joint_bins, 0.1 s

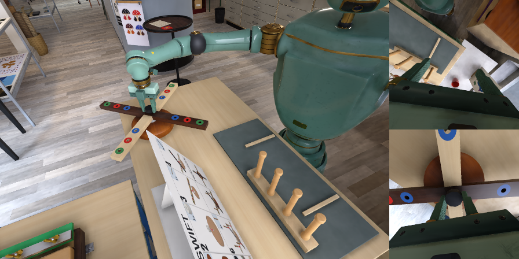R joints 99 52 -82 57 -133 115 112, 599 -475 98, 0 0 -100, -57 82 0, 36. L joints 147 65 -108 112 164 -131 95, 420 326 278, 0 0 -100, 0 100 0, 110. Torso joints 241. Base. Camera 918 186 625, -47 -55 -69, -72 69 -5

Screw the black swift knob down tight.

128 128 128 127 128 128 127 117 128 128 128 128 128 128 128 255 128 128 128 128
